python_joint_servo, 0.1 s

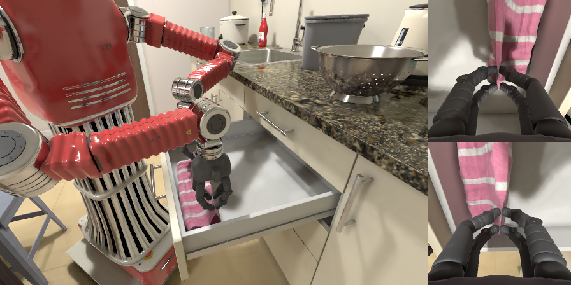R joints 65 14 -71 81 58 -94 11, 542 -34 705, 0 0 -100, 66 75 -1, 0, tips 18 -5 147, 18 10 147, -18 7 147, -18 -8 147. L joints 73 39 -95 123 -116 84 -45, 367 119 701, -1 0 -100, -66 -75 0, 0, tips 18 5 147, 18 -9 146, -18 -8 147, -18 6 147. Torso joints 342. Camera 778 -373 1122, -47 72 -51, 85 53 -4
right.servo_j([1.142, 0.252, -1.234, 1.406, 1.015, -1.649, 0.187])
right.gripper.move(0.000)
right.move_thumb(0.018, -0.005, 0.147)
right.move_index(0.018, 0.010, 0.147)
right.move_middle(-0.018, 0.007, 0.147)
right.move_ring(-0.018, -0.008, 0.147)
left.servo_j([1.275, 0.677, -1.659, 2.146, -2.031, 1.465, -0.777])
left.gripper.move(0.000)
left.move_thumb(0.018, 0.005, 0.147)
left.move_index(0.018, -0.009, 0.146)
left.move_middle(-0.018, -0.008, 0.147)
left.move_ring(-0.018, 0.006, 0.147)
torso.move(0.342)

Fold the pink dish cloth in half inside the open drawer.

right.servo_j([1.140, 0.181, -1.249, 1.275, 0.988, -1.593, 0.142])
right.move_thumb(0.018, 0.029, 0.122)
right.move_index(0.018, -0.037, 0.110)
right.move_middle(-0.018, -0.040, 0.109)
right.move_ring(-0.018, 0.038, 0.110)
left.servo_j([1.256, 0.710, -1.670, 2.088, -2.048, 1.414, -0.853])
left.move_thumb(0.018, -0.029, 0.122)
left.move_index(0.018, 0.036, 0.111)
left.move_middle(-0.018, 0.037, 0.110)
left.move_ring(-0.018, -0.040, 0.109)
